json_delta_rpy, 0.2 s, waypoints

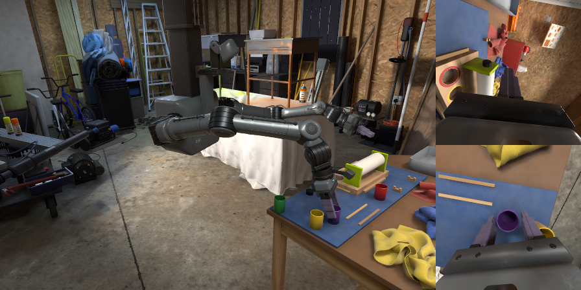R 739 -175 55, 33 0 -94, 0 -100 0, 54. L 781 348 179, 88 -40 -26, 25 -9 96, 0. Base. Camera 868 -1062 613, -52 78 -35, 84 54 -4

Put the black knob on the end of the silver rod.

{"right": {"position": {"x": 0.3, "y": 0.0, "z": 0.3}}, "left": {"position": {"x": 0.2, "y": 0.0, "z": 0.2}}}
